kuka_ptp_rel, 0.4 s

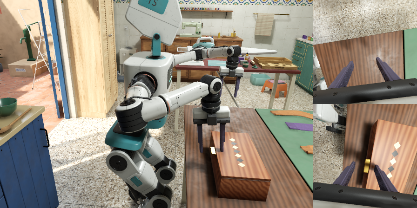R joints 131 84 -115 126 -82 95 -53, 353 -365 104, 11 1 -99, 99 7 11, 66. L joints 96 44 -81 97 96 -103 -32, 470 219 117, -1 0 -100, 100 6 -1, 77. Torso joints 255. Base. Camera 271 -1175 620, -15 91 -39, 99 17 1

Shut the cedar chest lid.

R: PTP_REL {A1 7.85, A2 -2.98, A3 -2.66, A4 -3.05, A5 4.74, A6 2.95, A7 -0.29}
R: GRIP(99.7)
L: PTP_REL {A1 0.01, A2 0.21, A3 0.06, A4 0.26, A5 0.04, A6 0.02, A7 0.06}
